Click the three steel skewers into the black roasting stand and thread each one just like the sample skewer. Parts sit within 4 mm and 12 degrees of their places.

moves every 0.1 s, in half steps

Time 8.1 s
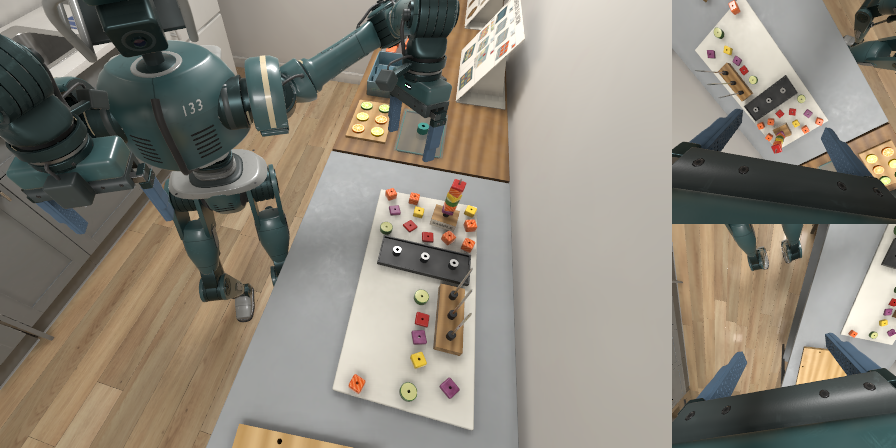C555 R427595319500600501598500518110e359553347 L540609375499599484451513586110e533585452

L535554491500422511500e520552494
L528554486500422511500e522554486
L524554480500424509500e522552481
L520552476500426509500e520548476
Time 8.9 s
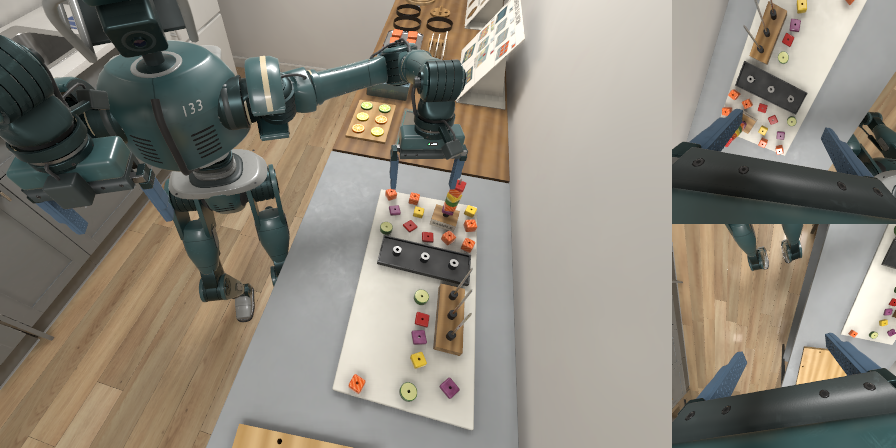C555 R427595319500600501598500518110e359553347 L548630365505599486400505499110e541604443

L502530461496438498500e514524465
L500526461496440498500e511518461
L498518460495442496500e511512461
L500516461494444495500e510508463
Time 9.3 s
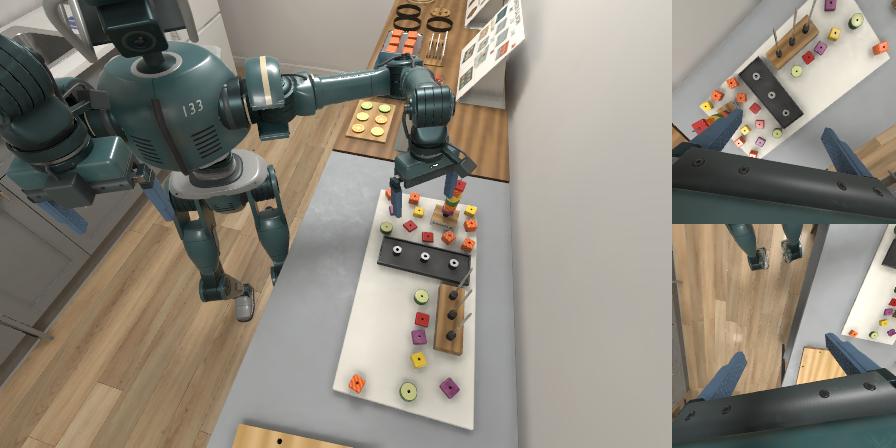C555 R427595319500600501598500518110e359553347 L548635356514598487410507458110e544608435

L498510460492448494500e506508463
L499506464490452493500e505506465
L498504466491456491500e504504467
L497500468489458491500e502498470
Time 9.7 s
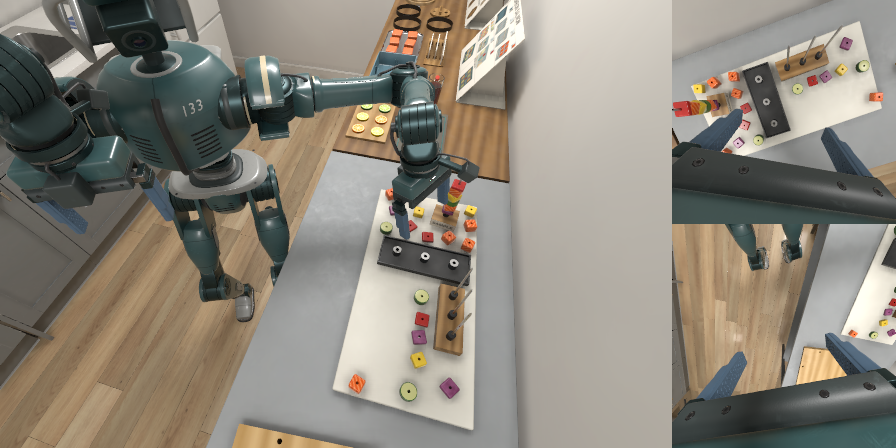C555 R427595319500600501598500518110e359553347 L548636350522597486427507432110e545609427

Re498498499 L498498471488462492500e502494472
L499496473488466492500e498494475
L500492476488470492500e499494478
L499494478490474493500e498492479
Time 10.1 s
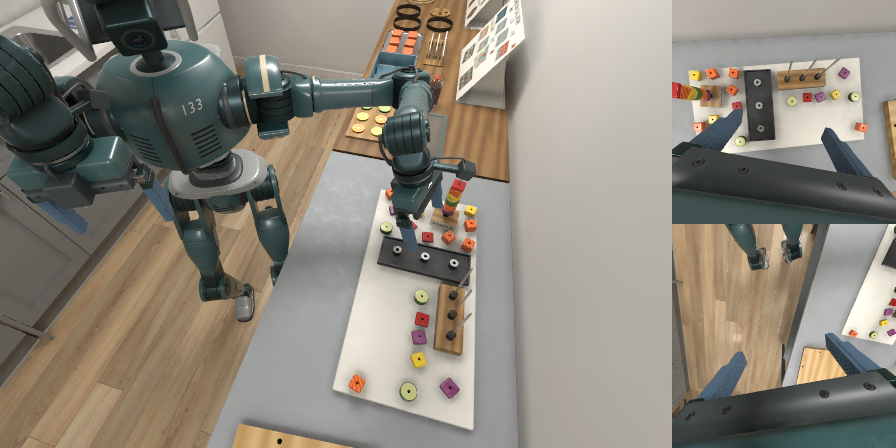C555 R427595319500600501598500518110e359553347 L548635344532594485447505415110e545608422

L499492482490478493500e497492483
L500494485492482494500e499492488
L500494489493486497500
L500496491495490498500
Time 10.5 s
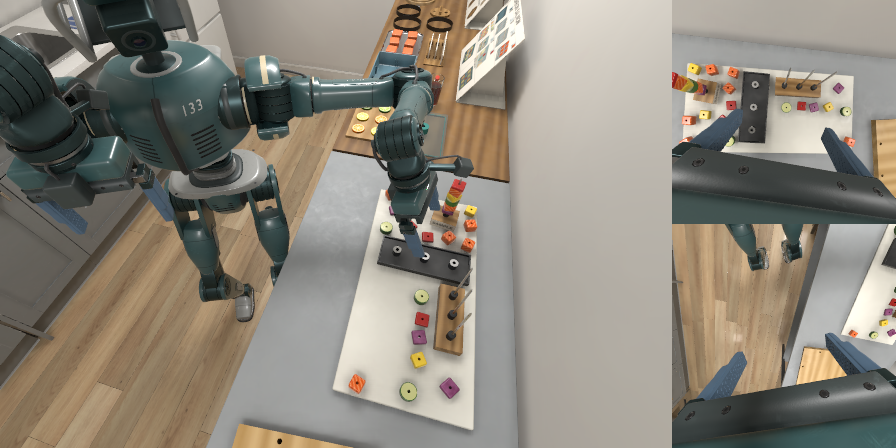C555 R427595319500600501598500518110e359553347 L548633340538591484460501408110e545606419

L498498495496494498500
L499498497
hold
hold
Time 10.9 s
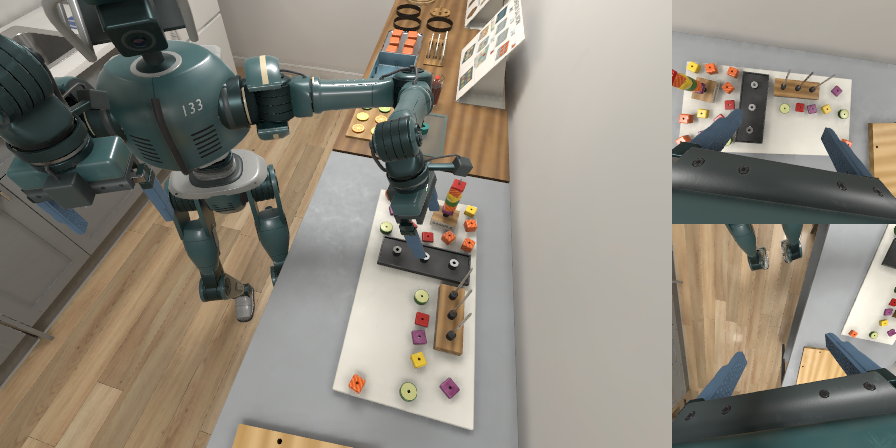C555 R427595319500600501598500518110e359553347 L548633340539591484462500408110e545606418

L503504499500500500460
L511522496501498498460
L523544493501498498460
L536568488501500498460
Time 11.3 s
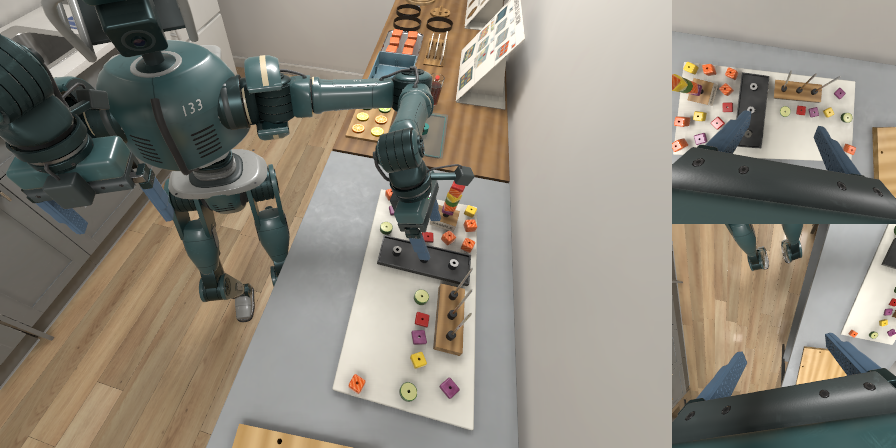C555 R427595319500600501598500518110e359553347 L551639339540590485462501407084e545607418

L544582485500500500460
L547588484500502500460
L548586482500506500460
L549586483500510500460
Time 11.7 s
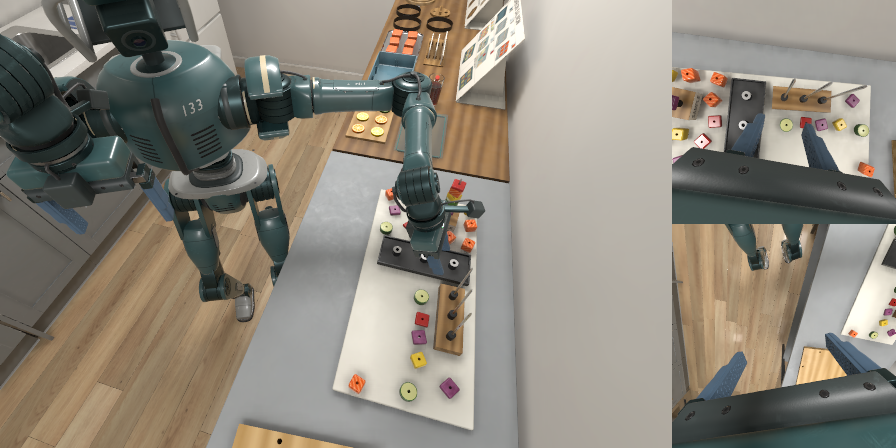C555 R427595319500600501598500518110e359553347 L559655336539591485461501408052e545610419

L548586482500512500500
L545584483498512499500
L539578482498512499500
L528562486498510499500
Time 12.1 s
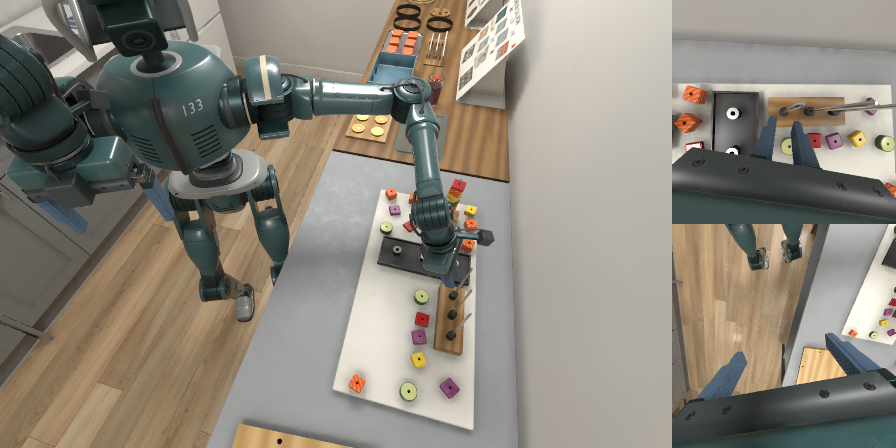C555 R427595319500600501598500518110e359553347 L570675332538591481453501412021e545612417

L518544490
L509522495
L501506498500502500500
L498500499
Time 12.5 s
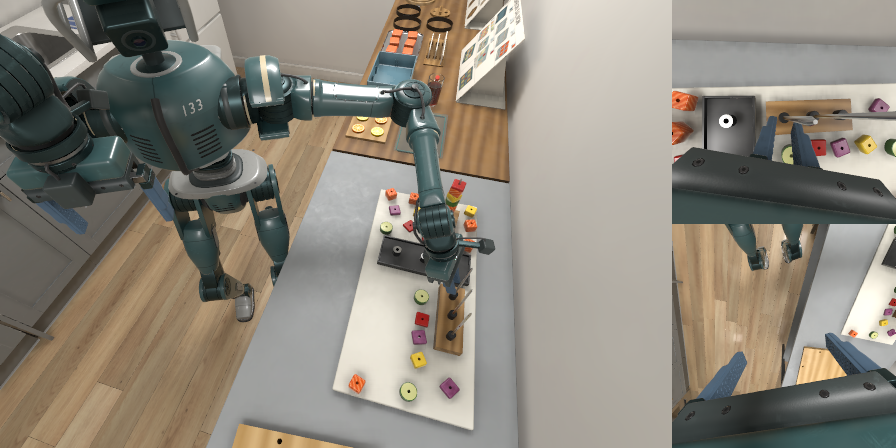C555 R427595319500600501598500518110e359553347 L571679331537591480451501413021e545613416

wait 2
L500500500
L506508496
L515522491
L518528489
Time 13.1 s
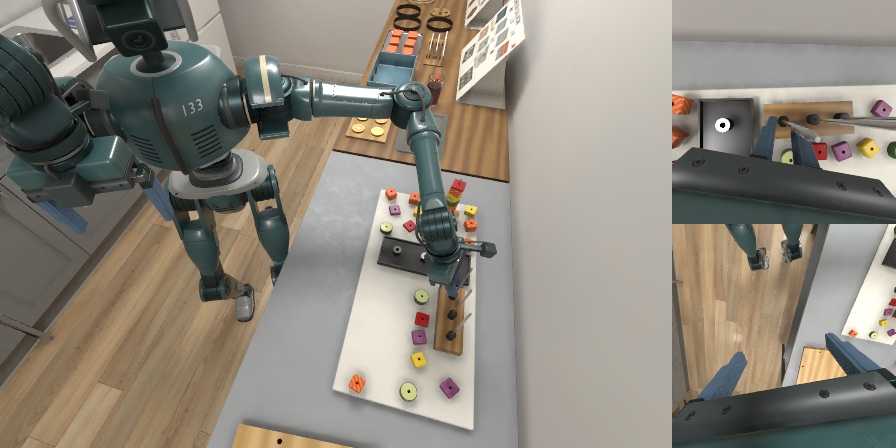C555 R427595319500600501598500518110e359553347 L573682330537591480451501413021e545614415

L515524491e501496483
L509514495e499496488
hold
hold
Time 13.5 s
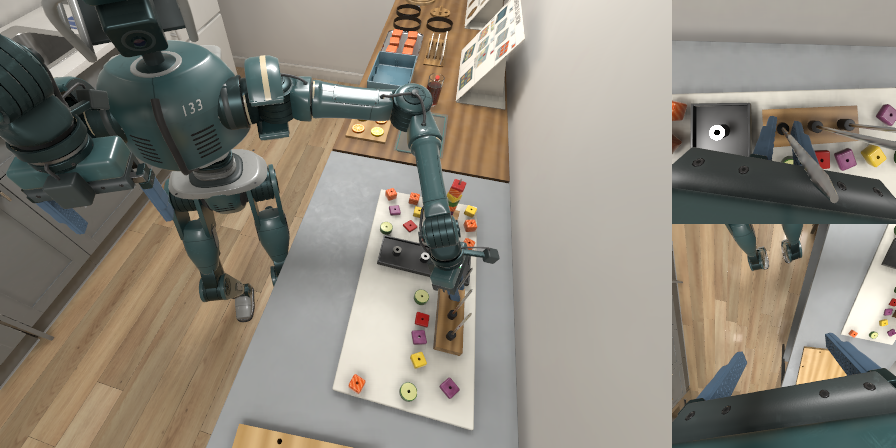C555 R427595319500600501598500518110e359553347 L575684329537591480451501413021e545613412

hold
L500500500500500500478
hold
hold
hold
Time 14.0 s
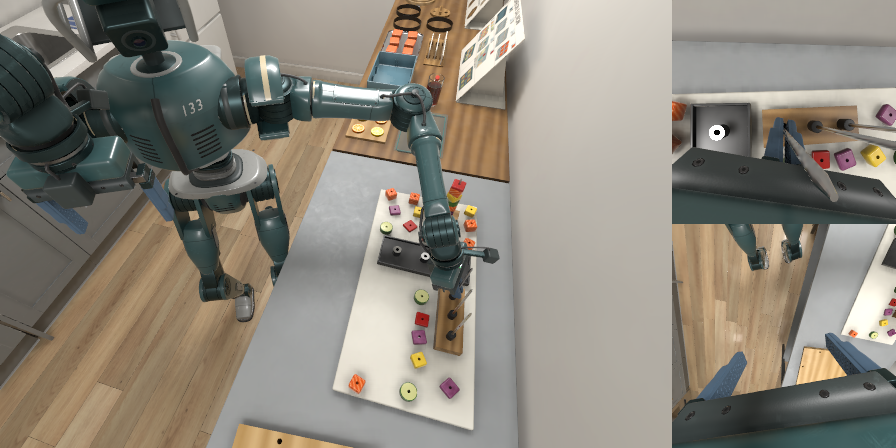C555 R427595319500600501598500518110e359553347 L575684329537591480451501413005e545613412

hold
hold
L500488500
L500466500
L487450509
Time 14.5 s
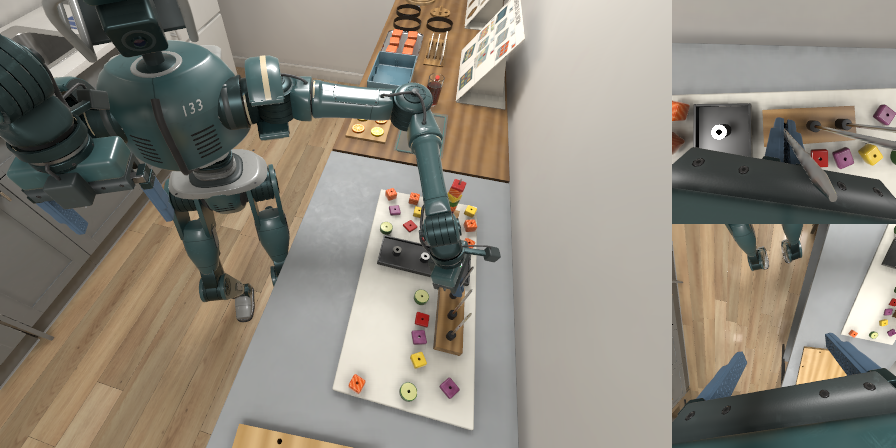C555 R427595318500600501598500518110e359553347 L575681329537591480451501413004e545613413

L465448524
L445458543
L439472558
L436486570502502501500
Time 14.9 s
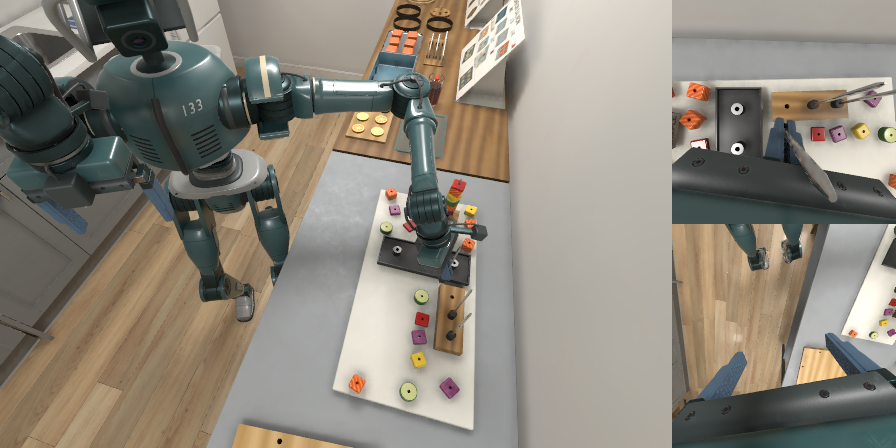C555 R427595319500600501598500518110e359553347 L565672337538590480451501413004e545612423

L436494574
L435498576501502503500
L435502576499502502500
L439508573e483502567
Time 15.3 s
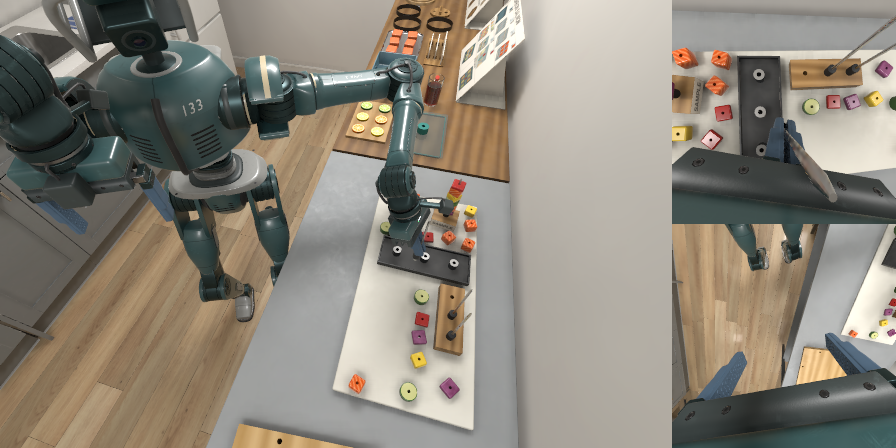C555 R427595319500600501598500518110e359553347 L553671351537591479449501414004e543611438

L443516569502502501500e483502556
Re502500501 L452522557e485504544
L465522539
L479516521
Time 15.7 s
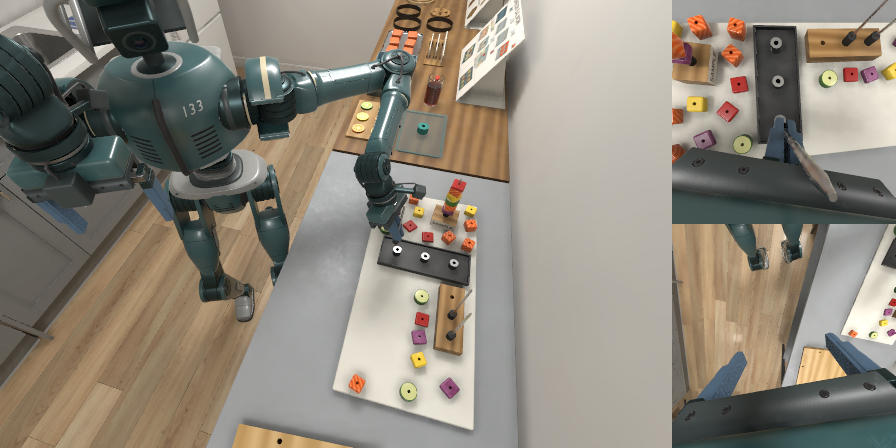C555 R427595319500600501598500518110e359553347 L541675364537591479448501414004e540612447

L491510509
hold
L500500500
hold
L507500494
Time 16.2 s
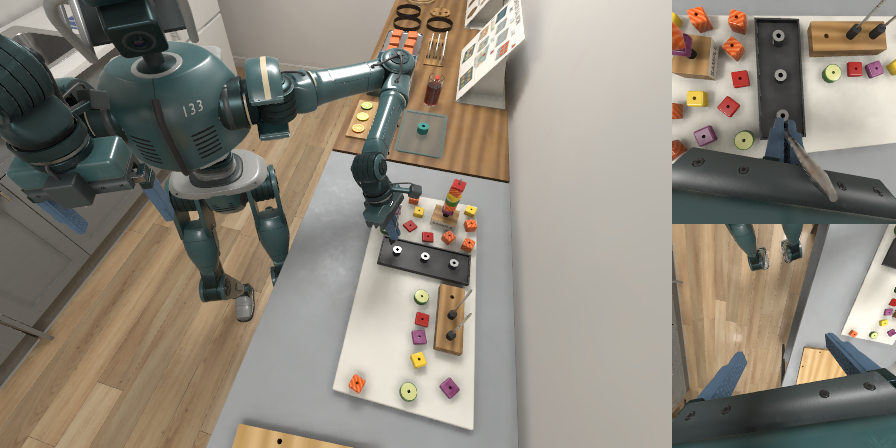C555 R427595319500600501598500518110e359553347 L540676365536591479448501414004e540611448

L521504488
L524508487
L518510490498500499500
L507512494
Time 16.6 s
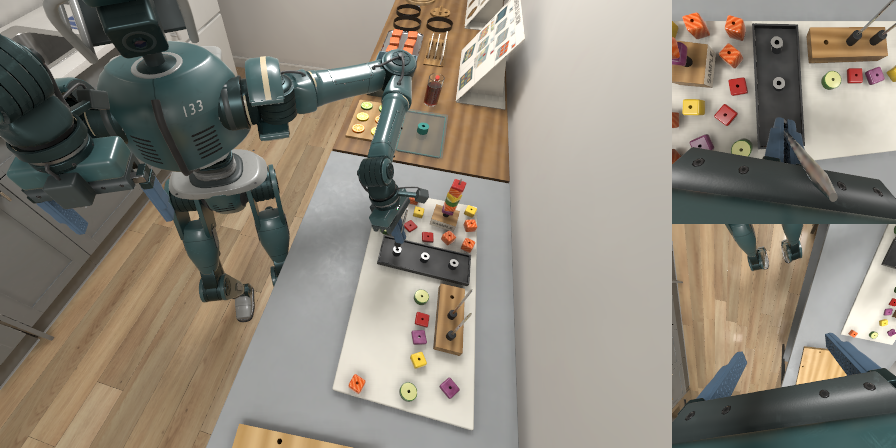C555 R427595318500600501598500518110e359553347 L544677363536591479448501414004e540611447

L503514499
L500518500
L500520500
L500522500
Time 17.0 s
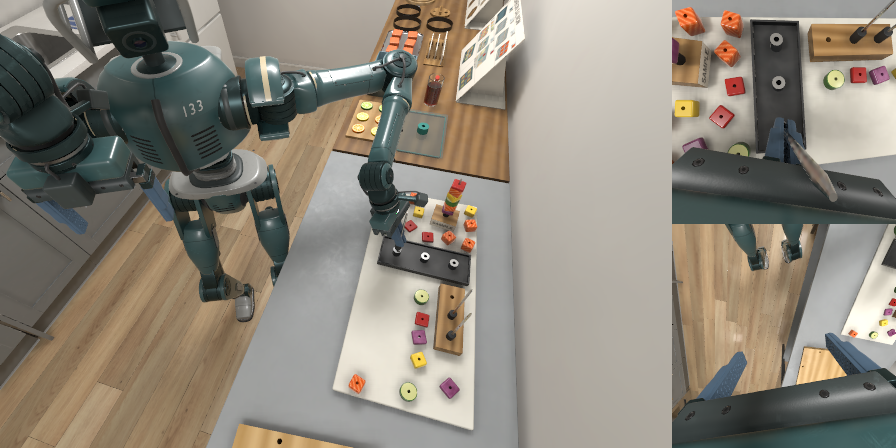C555 R427595319500600501598500518110e359553347 L544680363537591479448501414004e541611446

L500522500
L500520500
L499524502
L499526502
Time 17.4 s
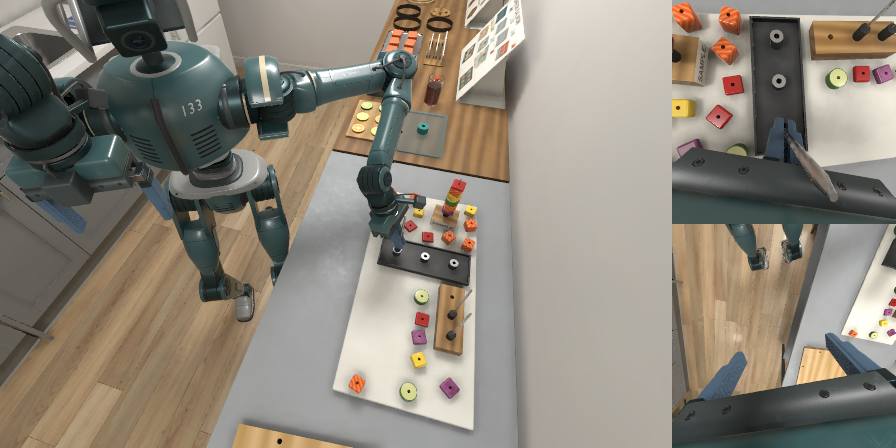C555 R427595319500600501598500518110e359553347 L544683363538590478448501414004e541611445

hold
L500520500
L500512500
L499504502
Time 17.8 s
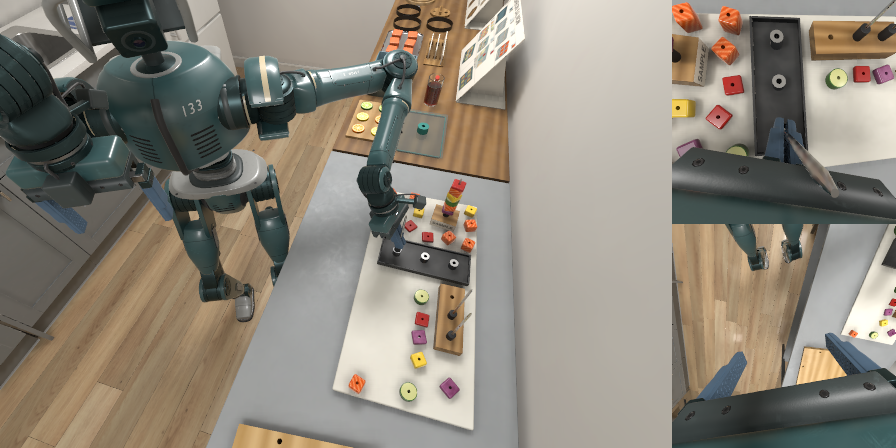C555 R427595319500600501598500518110e359553347 L544683363538590478448501414004e541611445

L499500502
L499496502
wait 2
L500498500
L500500500502500501518
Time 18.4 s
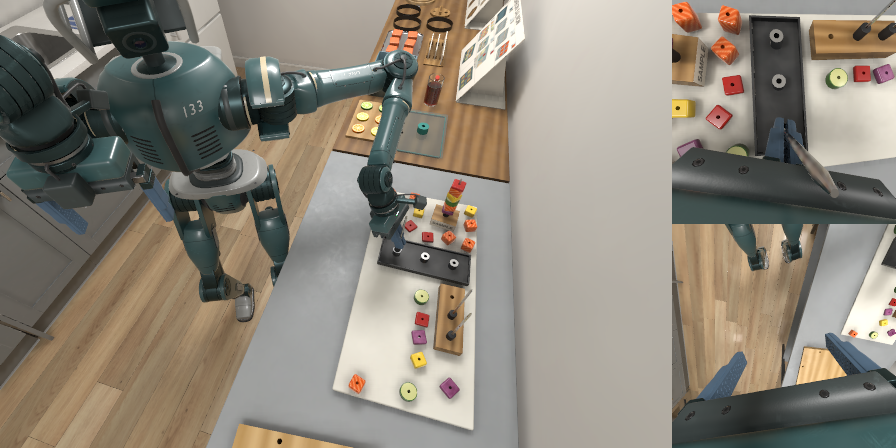C555 R427595318500600501598500518110e359553347 L544683363537590478448501414004e541611445

hold
hold
hold
hold
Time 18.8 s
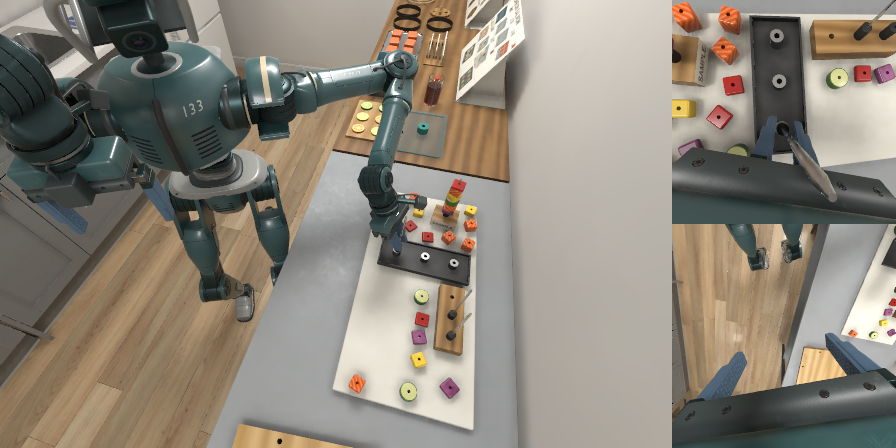C555 R427595319500600501598500518110e359553347 L545683363537590479448501414022e541611445

hold
L490474507
L479444512
L470416517
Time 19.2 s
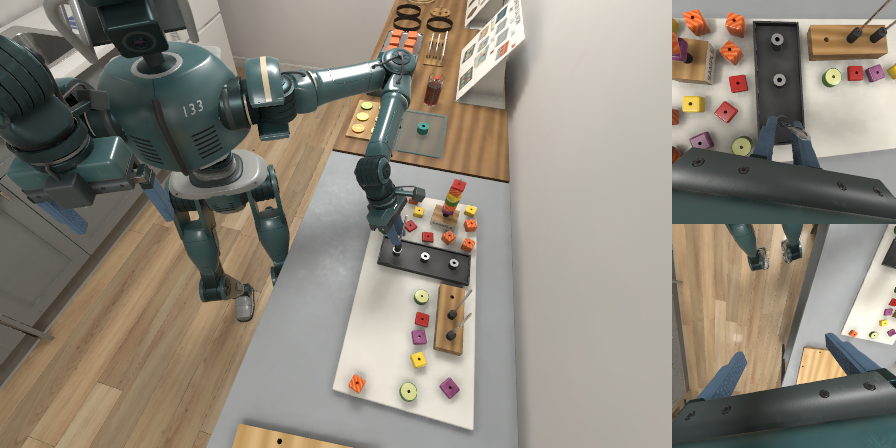C555 R427595318500600501598500518110e359553347 L543677364537591479448501414022e540611447

L468404518e487510529
L471396516
L478396505
L499410482
